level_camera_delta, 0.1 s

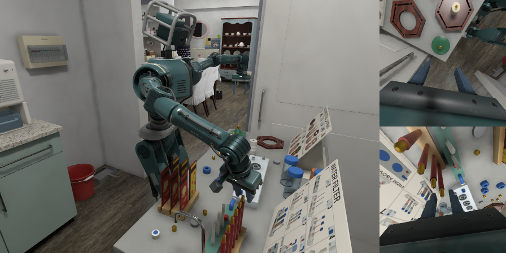R 174 452 564, 27 92 29, -72 -1 69, 30. L 325 324 1414, 0 100 0, -98 0 21, 60. Base. Camera 1436, 0 37 93, 100 -1 0

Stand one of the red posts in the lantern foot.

R500529500500500500500 L500500500 B500500500
